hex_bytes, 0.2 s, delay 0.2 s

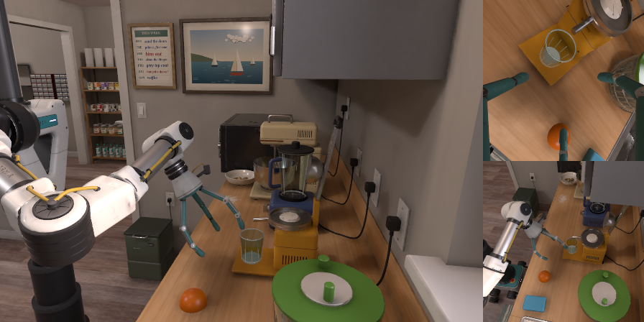R -59 440 792, 53 85 -9, 18 -21 -96, 132, tips 0 -72 199, 62 36 200, -63 36 200. Camera 571, 0 27 96, 100 0 0

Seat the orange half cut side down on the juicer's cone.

7328547DA84A7A464F3F1800800800800800800800800800
